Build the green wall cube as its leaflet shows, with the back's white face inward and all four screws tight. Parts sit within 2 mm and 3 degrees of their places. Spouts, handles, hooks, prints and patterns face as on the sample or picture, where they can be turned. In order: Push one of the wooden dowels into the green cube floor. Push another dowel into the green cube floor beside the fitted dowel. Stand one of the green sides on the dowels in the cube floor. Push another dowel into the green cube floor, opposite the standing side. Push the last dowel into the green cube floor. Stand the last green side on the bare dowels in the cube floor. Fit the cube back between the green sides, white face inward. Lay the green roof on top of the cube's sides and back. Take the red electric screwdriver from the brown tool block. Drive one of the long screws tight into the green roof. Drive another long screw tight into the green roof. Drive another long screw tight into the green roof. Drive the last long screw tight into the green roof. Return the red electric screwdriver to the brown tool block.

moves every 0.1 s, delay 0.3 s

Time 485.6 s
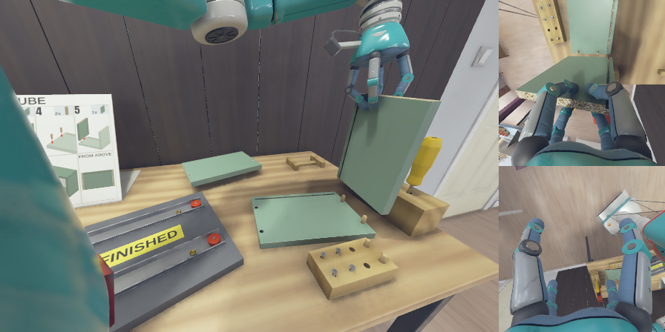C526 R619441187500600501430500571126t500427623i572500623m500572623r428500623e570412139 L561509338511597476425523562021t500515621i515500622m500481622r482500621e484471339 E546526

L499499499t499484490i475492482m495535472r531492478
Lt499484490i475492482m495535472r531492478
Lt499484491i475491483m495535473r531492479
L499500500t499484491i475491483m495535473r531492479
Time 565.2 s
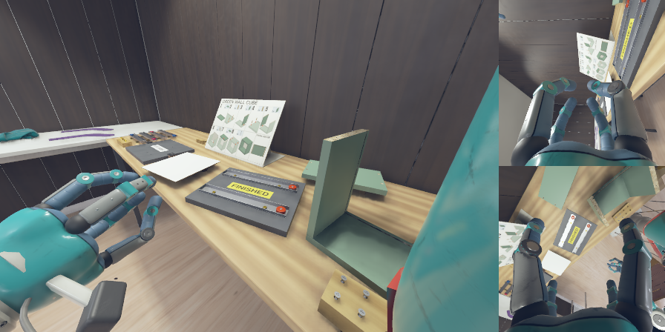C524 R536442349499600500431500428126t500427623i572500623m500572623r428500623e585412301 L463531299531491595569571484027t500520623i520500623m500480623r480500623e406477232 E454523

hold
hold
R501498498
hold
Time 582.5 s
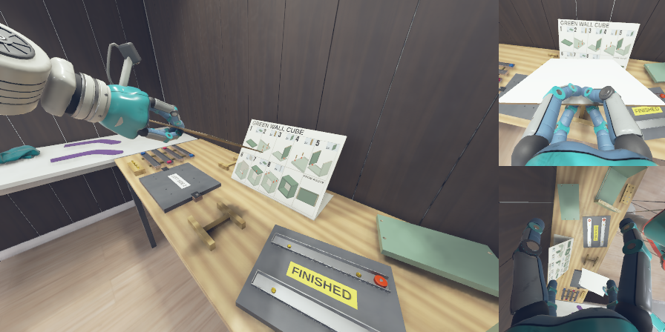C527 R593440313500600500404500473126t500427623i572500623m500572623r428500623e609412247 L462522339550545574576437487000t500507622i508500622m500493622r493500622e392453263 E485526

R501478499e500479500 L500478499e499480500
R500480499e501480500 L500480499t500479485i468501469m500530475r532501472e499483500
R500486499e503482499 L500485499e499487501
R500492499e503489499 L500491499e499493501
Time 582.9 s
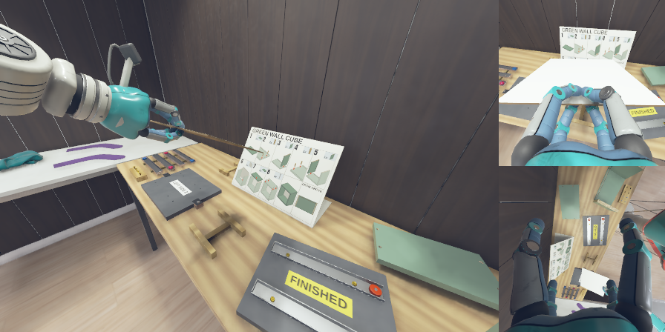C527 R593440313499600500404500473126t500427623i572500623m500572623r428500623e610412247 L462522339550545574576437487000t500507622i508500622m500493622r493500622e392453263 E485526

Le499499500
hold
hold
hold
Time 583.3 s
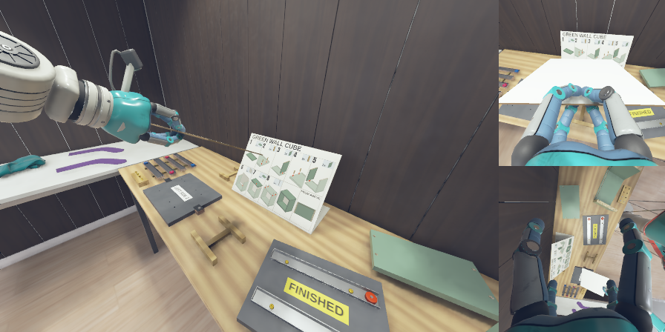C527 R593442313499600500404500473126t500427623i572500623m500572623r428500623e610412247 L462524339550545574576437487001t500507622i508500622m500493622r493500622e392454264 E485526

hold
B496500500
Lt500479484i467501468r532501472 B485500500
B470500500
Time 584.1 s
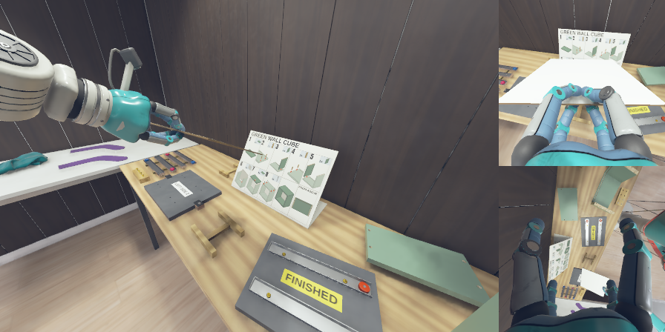C527 R593441313500600500404500473126t500427623i572500623m500572623r428500623e610411247 L462524338550546573576437487001t500507622i508500622m500493622r493500622e391453264 E485526

B494500504
B499500514
B500500530
R501497494 L500496494i467501468m501529476r532501472 B500501544
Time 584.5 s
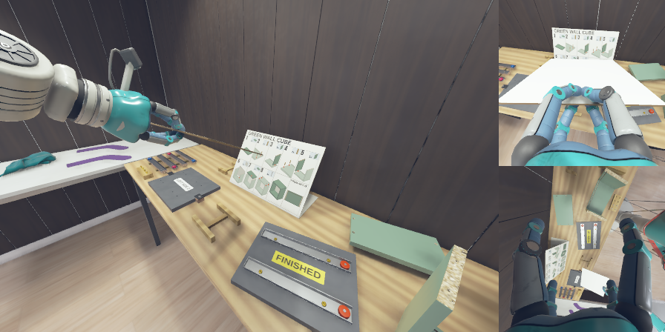C526 R593441313499600501404500473126t500427623i572500623m500572623r428500623e610412248 L462523339550545574577437487001t500507622i508500622m500493622r493500622e391453265 E485526

Li467501467r532501472 B500503553
Li467501467r532501472 B501504561
R498499504 L498500503i467501467r532501472 B501504572
L499499501500499500500i467501467r532501472 B501504577
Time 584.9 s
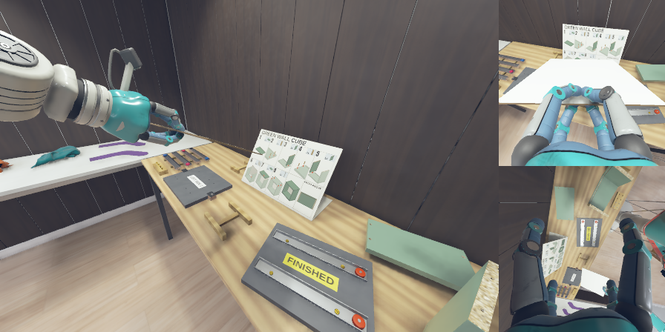C526 R593441313499600501404500473126t500427623i572500623m500572623r428500623e610412246 L461523339550545574577437487001t500507622i508500622m500493622r493500622e392453266 E485526

R500498498 Li467501467r532501472 B500507576
Li467501467r532501472 B500510572
L499499500i467501467r532502472 B500512571
Li467501467r532502472 B499513568
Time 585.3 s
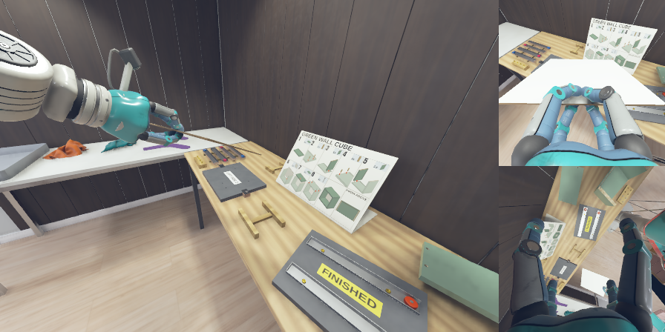C527 R593441313500600500404500473126t500427623i572500623m500572623r428500623e611411244 L461524339549545574577437487001t500507622i508500622m500493622r493500622e393453267 E485526

Li467501467r532502472 B498515560
R502499498 Li467501467r532502472 B498518551
Li467501467r532502472 B498520539
Li467501467r532502472 B498522528
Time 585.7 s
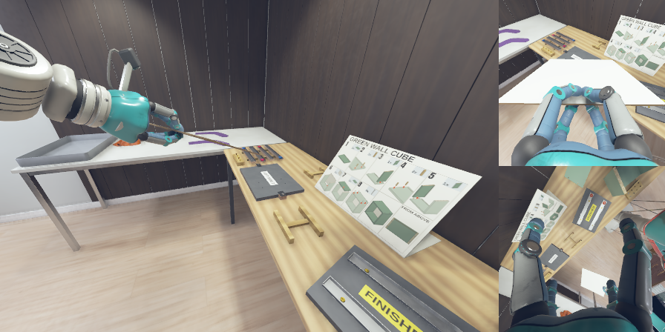C527 R592441313500600500404500473126t500427623i572500623m500572623r428500623e611411244 L461524339549546574577437488001t500507622i508500622m500493622r493500622e393453266 E485526

L501499500i467501467r532502472 B498523519
R502499497 Li467502467r532502473 B497524511
Li467502467r532502473 B494524506
Li467502467m501529477r532502473 B493524507
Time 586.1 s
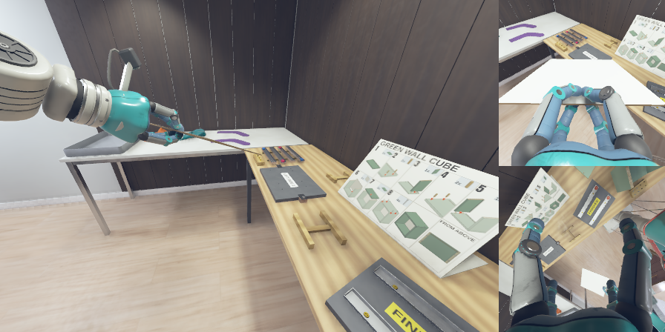C527 R592441313500600500404500473126t500427623i572500623m500572623r428500623e610411246 L461524339549546574577437488001t500507622i508500622m500493622r493500622e392453264 E485526

Li467502467m501529477r532502473 B496523514
Li467502466r532502472 B500523514
L498500503i467502466r532502472 B501523503
L500500503500501500500i467502467m501529477r532502473 B501523490
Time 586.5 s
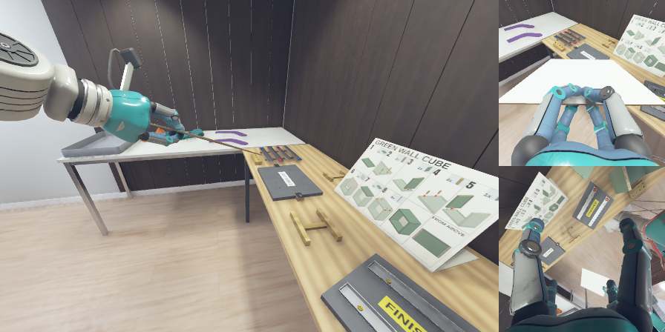C526 R593441313499600501404500473126t500427623i572500623m500572623r428500623e610412247 L461524339549545574577437487001t500507622i508500622m500493622r493500622e392453265 E485526

R503498496 L503497498i467502467m501529477r532502473 B502523482
Li467502467m501529477r532502473 B502522476
Li467502466r532502472 B502522468
Li467502466m501529477r532502472 B502521465
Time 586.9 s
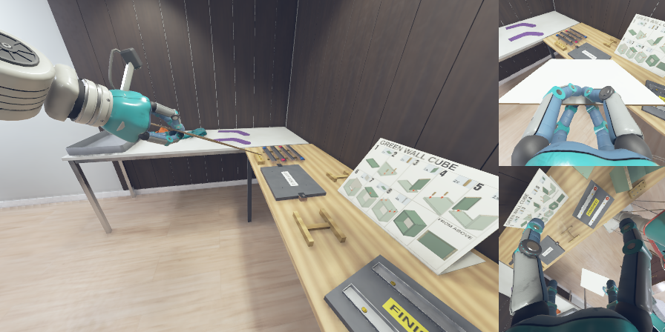C527 R593441313500600500404500473126t500427623i572500623m500572623r428500623e610411246 L462524339550546574577437487001t500507622i508500622m500493622r493500622e392453262 E485526

R501500502 L501500502i467502466m501529477r532502472 B501520461
Li467502466m501529477r532502472 B501520456
Li467502466m501529477r532502472 B501518457
Li467502466m501529477r532502472 B501516454
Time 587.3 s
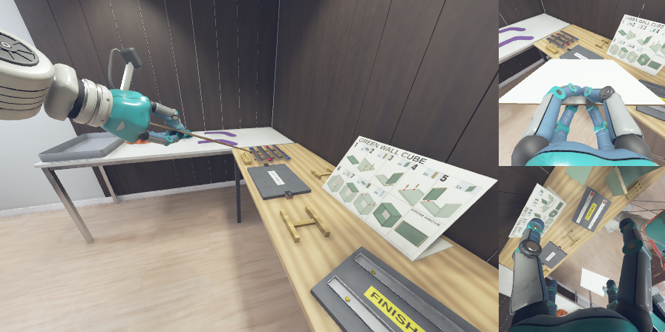C526 R593441313499600501404500473126t500427623i572500623m500572623r428500623e610412247 L461524339550546574577437487001t500507622i508500622m500493622r493500622e392453264 E485526

Li467502466m501529477r532502472 B501515446
L501499501i467502466m501529477r532502472 B500514440
Li467502466m501529477r532502472 B500513436
R501499498 Li466502466m501529477r532502472 B500510436
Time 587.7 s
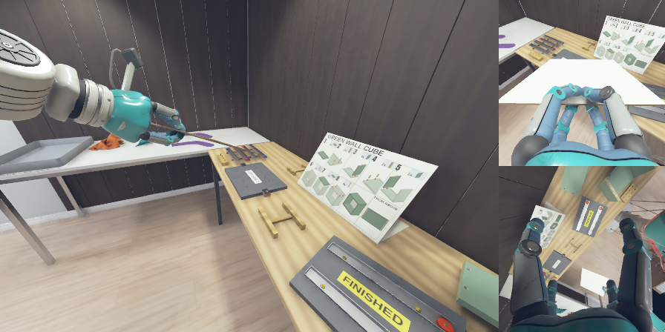C526 R593441313499600501404500473126t500427623i572500623m500572623r428500623e610412247 L462524339550546574577437487001t500507622i508500622m500493622r493500622e392453264 E485526

R500499499 Li466502466r532502473 B499508433
Li466502465m501529477r532502472 B499507427
Li466502465m501529477r532502472 B500505425
L501498499i466502465m501529477r532502472 B500502424
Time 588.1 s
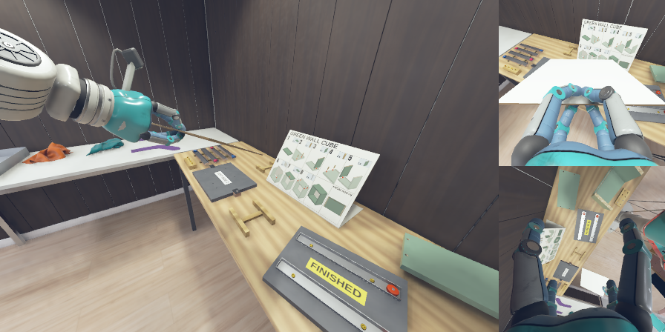C526 R593441313499600501404500473126t500427623i572500623m500572623r428500623e610412249 L462524339550546574577437487001t500507622i508500622m500493622r493500622e391453262 E485526

Li466502466r532502473 B500500420
R501499500 Li466502466r532502473 B500498418
Li466502465r532502472 B500496415
L501499500i466502465r532502472 B501493414
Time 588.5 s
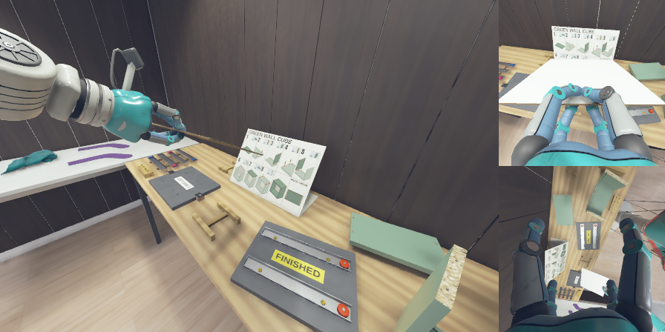C527 R593441313499600501404500473126t500427623i572500623m500572623r428500623e610412250 L462524339550546574577437487001t500507622i508500622m500493622r493500622e391453261 E485526

Li466502465r532502472 B502491414
Li466502466m501528478r532502473 B502488414
Li466502466m501528478r532503473 B501486415
Li466502465m501528478r532503473 B501483417
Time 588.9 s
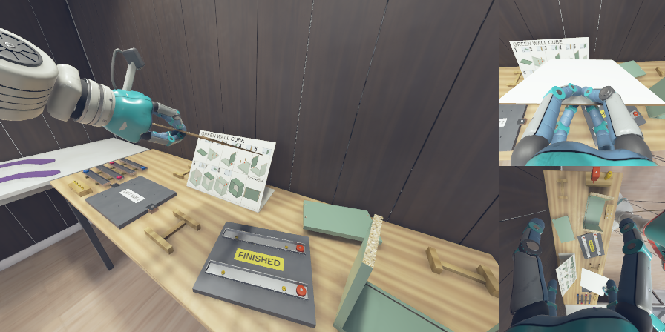C526 R593441313499600501404500473126t500427623i572500623m500572623r428500623e610412250 L462524339550546574577437487001t500507622i508500622m500493622r493500622e391453261 E485526

Li466502465m501528478r532503473 B501480420
Li466502465m501528478r532503473 B500478422
Li466502465m501528478r532503473 B500475423
Li466502465m501528478r532503473 B500473420
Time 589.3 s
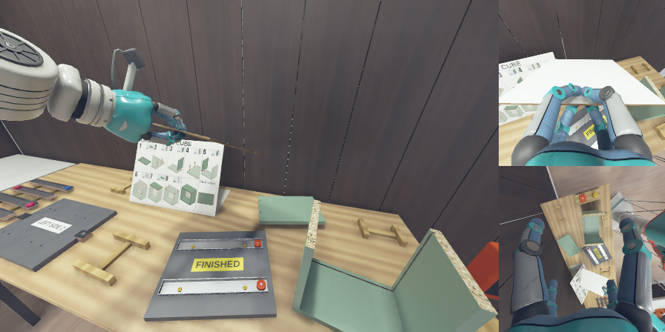C526 R593441313499600501404500473126t500427623i572500623m500572623r428500623e610412250 L462524339550546574577437487001t500507622i508500622m500493622r493500622e391453261 E485526

Li466502465m501528478r532503473 B500470423
R501499501 Li466502465m501528478r532503473 B500467434
Li466502464m501528478r532503472 B499464433
Li466502464m501528478r532503472 B499462435
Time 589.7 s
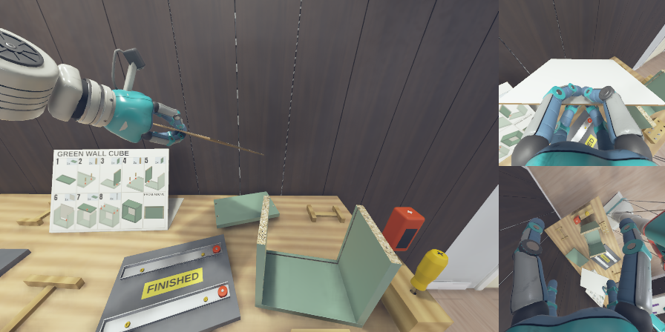C526 R593441313499600501404500473126t500427623i572500623m500572623r428500623e611412247 L462524339550546574577437487001t500507622i508500622m500493622r493500622e393453264 E485526

Li466502464m501528478r532503472 B499459442
Li466502465r532503473 B498456446
Li466502465r532503473 B498454449
R499499500 Li466502464m501528478r532503472 B498452446
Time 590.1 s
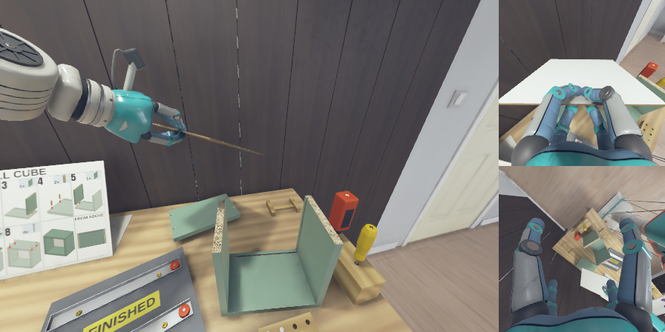C527 R593441313499600500404500473126t500427623i572500623m500572623r428500623e610412249 L462524339550546574577437487001t500507622i508500622m500493622r493500622e391453261 E485526

Li466502464m501528478r532503472 B498450443
Li466502465m501528479r532503473 B500448446
Li466502465m501528479r532503473 B501447435
Li466502464r532503472 B504446434
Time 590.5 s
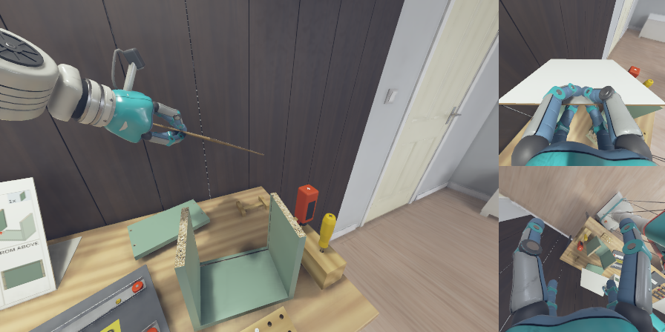C527 R593441313499600501404500473126t500427623i572500623m500572623r428500623e610412248 L462524339550546574577437487001t500507622i508500622m500493622r493500622e392453263 E485526

L502498500i466502464r532503472 B507442456
Li466502464m501528478r532503472 B508441476
Li466502464m501528478r532503472 B507441481
L498498498i466502464r532503472 B506440485
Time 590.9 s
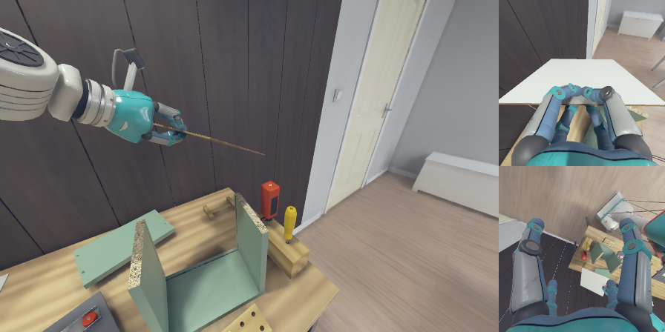C526 R594441313499600501404500473126t500427623i572500623m500572623r428500623e610412249 L463524339550545574577437487001t500507622i508500622m500493622r493500622e391453262 E485526

R501498498 Li466502464m501528479r532503473 B506439491
Li466502464m501528479r532503473 B505438491
Li466502464m501528479r532503473 B504437495
Li466502464m501528479r532503473 B504436499
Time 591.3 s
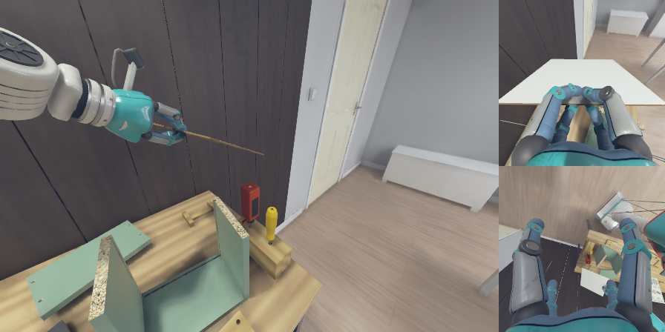C527 R593441313499600500404500473126t500427623i572500623m500572623r428500623e611412247 L462524339550546574577437487001t500507622i508500622m500493622r493500622e392453263 E485526

Li466502464m501528479r532503473 B503436495
R501498497 Li466502464m501528479r532503473 B503436499
L500498498t500479485i466502464r532503473
Li466502464m501528479r532503473
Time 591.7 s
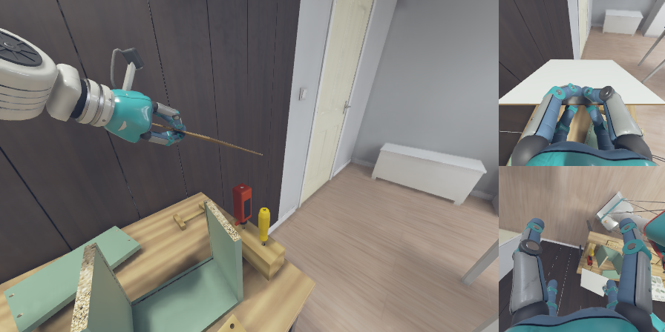C527 R593441313500600500404500473126t500427623i572500623m500572623r428500623e611412247 L462524339550546574577437487001t500507622i508500622m500493622r493500622e392453262 E485526

Li466502464m501528479r532503473
Li466502464m501528479r532503473
Li466502464m501528479r532503473
Li466502464m501528479r532503473
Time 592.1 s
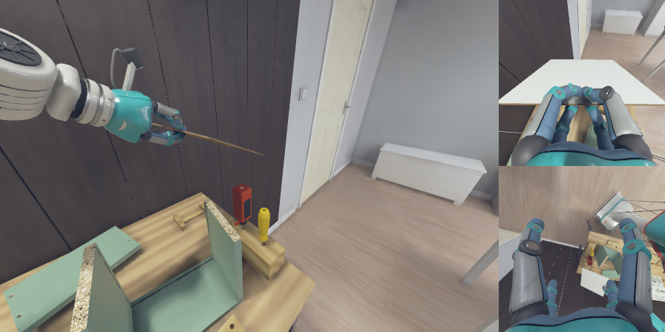C527 R593441313499600500404500473126t500427623i572500623m500572623r428500623e611412246 L462524339550546574577437487001t500507622i508500622m500493622r493500622e392453264 E485526

Li466502464r532503473
Li466502464r532503473
Li466502464r532503473
Li466502464r532503473
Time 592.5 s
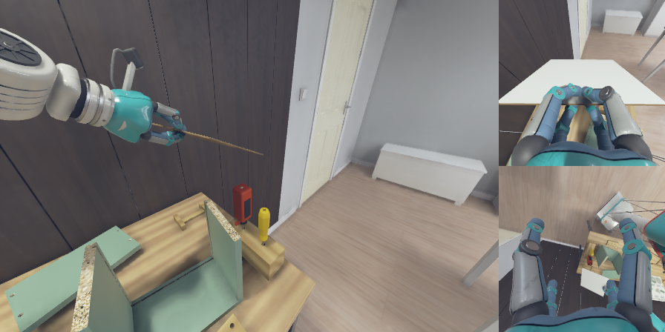C527 R593441313499600500404500473126t500427623i572500623m500572623r428500623e610412247 L462524339550546574577437487001t500507622i508500622m500493622r493500622e392453264 E485526

L500496498500503502500i466503464m501527479r532503473 B500500500
L498492496500508507500i466503464m501527479r532503473
L498488494500513510500i466503463m501527479r532503472
R499498498500499500500 L491486490500513512500i466503464r532503473
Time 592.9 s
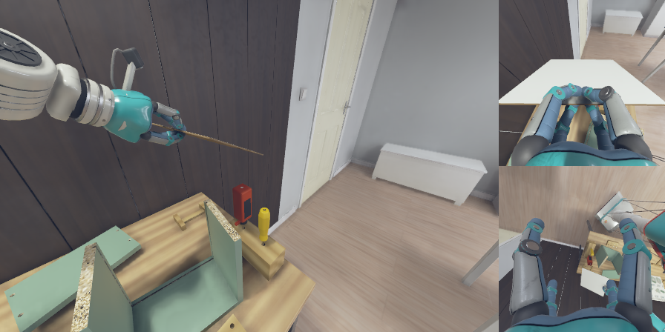C527 R593441313500600500404500473126t500427623i572500623m500572623r428500623e610412247 L462524339550546573577437487001t500507622i508500622m500493622r493500622e392453264 E485526

R496498502 L492488492500514512500i466503464r532503473
R498499501 L494489494500515512500i466503464r532503473
R502499497 L499489493500515512500i466503464r532503473
R504499495 L501488493500515512500i466503464r532503473
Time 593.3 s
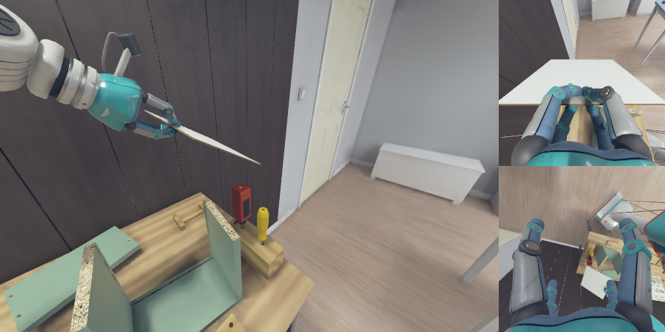C527 R593441314499600500404500473126t500427623i572500623m500572623r428500623e610412247 L460520336555554564582450473001t500507622i508500622m500493622r493500622e392446261 E485526

R503499496501501500500 L500489493500515512500i466503464r532503473
L497490494499515512500i466503464r532503473
R500499500500500500500 L496491495499515512500i466503463r532503472
L497491494500514512500i466503463r532503472
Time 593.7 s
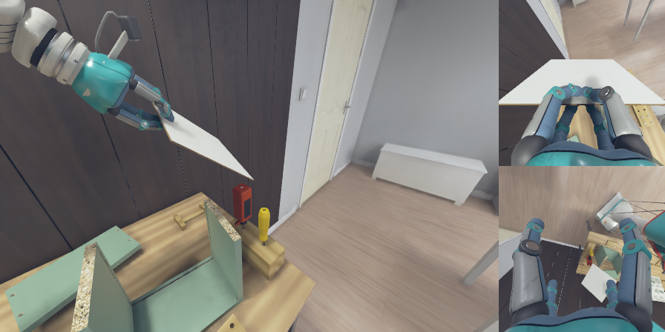C527 R593441313499600500404500473126t500427623i572500623m500572623r428500623e610412247 L459516334557565551582465454001t500507622i508500622m500493622r493500622e392441259 E485526

L498491493500514511500i466503463r532503472
R500498498 L498491493500514511500i466503463r532503472
L497493493500515512500i466503463r532503472
L497493493500515512500i466503463r532503472
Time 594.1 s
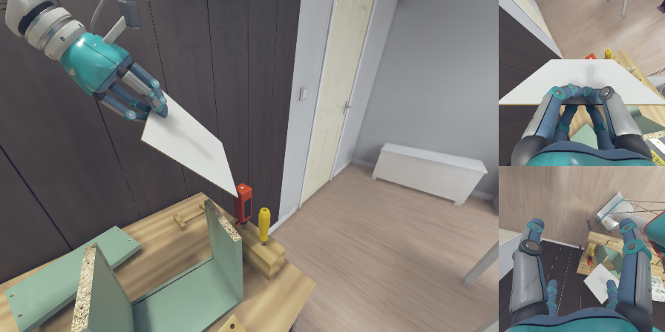C527 R593441313500600500404500473126t500427623i572500623m500572623r428500623e611412247 L458513331554575539575479437001t500507622i508500622m500493622r493500622e393438258 E485526

L498494493499515512500i466503463r532503472
L498494493499514512500i466503463r532503472e511492502
L498494493500514512500i466503463r532503472e512491502
L497495493500514512500i466503463r532503472e511493502
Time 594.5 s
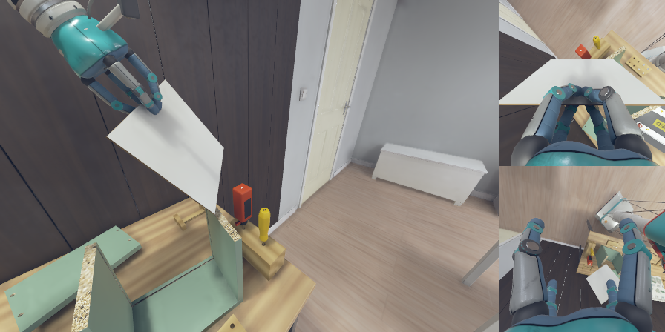C527 R593441313500600500404500473126t500427623i572500623m500572623r428500623e610412247 L456511328547584527562491422001t500507622i508500622m500493622r493500622e395435258 E485526

L497496493500515512500i466503463r532503472e511495503
L497496493500515512500i466503463r532503472e511495503
L498496494499514512500i466503463r532503472e511494503
L498497493499514512500i466503463r532503472e512494503
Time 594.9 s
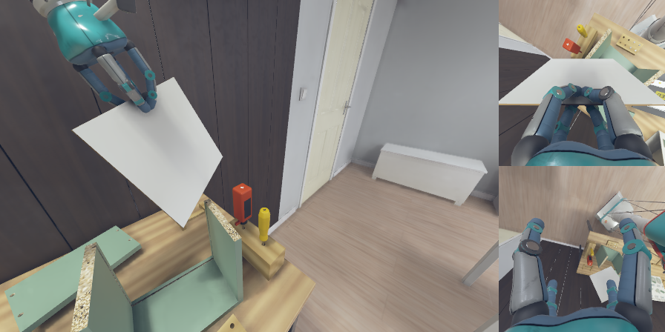C527 R593441313500600500404500473126t500427623i572500623m500572623r428500623e610412247 L455510325535592518545500411001t500507622i508500622m500493622r493500622e400432259 E485526

L498497493500514512500i466503463r532503472
L498498493500515512500i466503463r532503472
L498499493500515512500i466503463r532503472
L498499493499514512500i466503463r532503472
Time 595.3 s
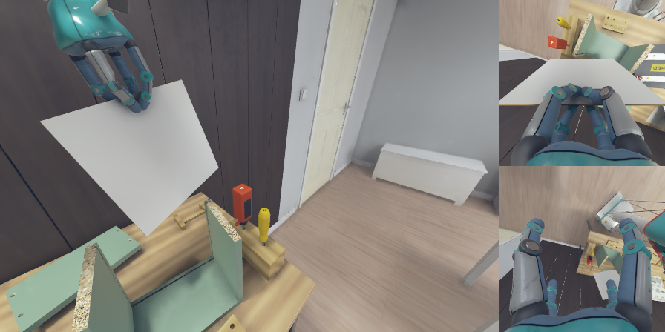C527 R593441313500600500404500473126t500427623i572500623m500572623r428500623e610412247 L453509322521597511524506403001t500507622i508500622m500493622r493500622e405430260 E485526

L498499492499514512500i466503463r532503472
L498500492500515512500i466503463r532503472
L498500494500512509500i466503463r532503472
L499499496500506505500i466503463r532503472
